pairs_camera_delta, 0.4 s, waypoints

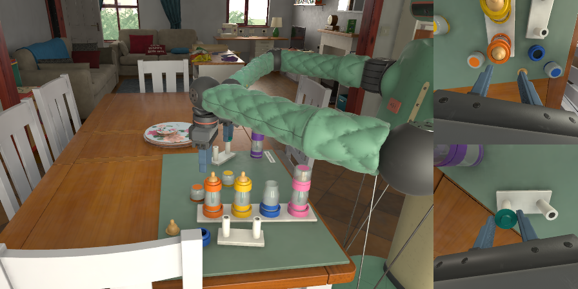R 49 -32 1347, -3 91 42, -43 36 -83, 39. L -32 56 906, -1 92 40, -23 39 -89, 46. Base. Camera 1393, 1 -91 -40

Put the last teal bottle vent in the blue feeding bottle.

R: position x=-1 y=-11 z=-5 rotation rx=+0.0 ry=-2.9 rz=-1.4 grip=-2 | L: position x=-60 y=+64 z=-19 rotation rx=+0.2 ry=-15.0 rz=-6.5 | base forward=+0 left=+0 turn_left=+0.0
